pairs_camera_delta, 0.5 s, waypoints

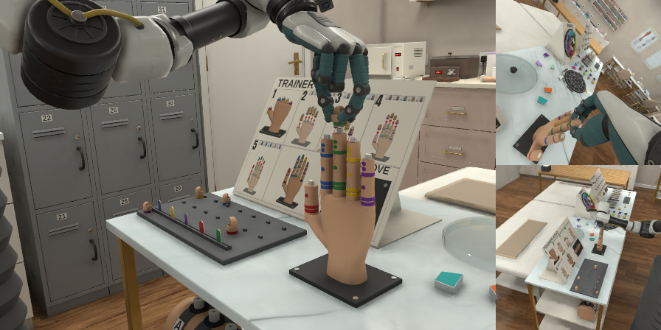R 122 -72 625, 3 99 15, 69 8 -72, 10, tips 15 35 124, 24 59 125, 6 60 125, -10 43 56, -22 42 51. Base. Camera 331, -5 -97 -24

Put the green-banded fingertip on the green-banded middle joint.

position x=-1 y=+8 z=+2 grip=-10 thumb thumb_x=+2 thumb_y=+15 thumb_z=-5 index index_x=-2 index_y=-7 index_z=-3 middle middle_x=+0 middle_y=-6 middle_z=-3 ring ring_x=+0 ring_y=+0 ring_z=+0 little little_x=+1 little_y=-1 little_z=+1 | base forward=+0 left=+0 turn_left=+0.0
